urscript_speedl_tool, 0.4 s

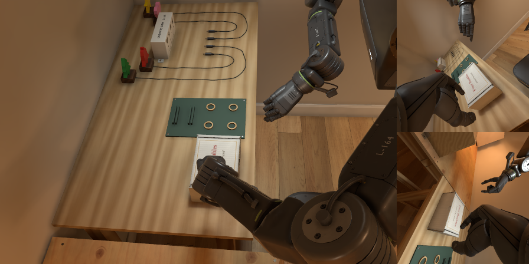R 127 793 680, -48 81 34, -57 0 -82, 16, tips 13 19 104, 13 60 105, 5 36 63, -8 34 56, -18 32 50. L -34 769 449, -14 99 0, -4 -1 -100, 25, tips 13 -13 105, 13 -66 105, 5 -36 62, -8 -34 56, -18 -33 51. Base. Camera 983, -8 78 62, 100 10 0

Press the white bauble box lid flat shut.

halt
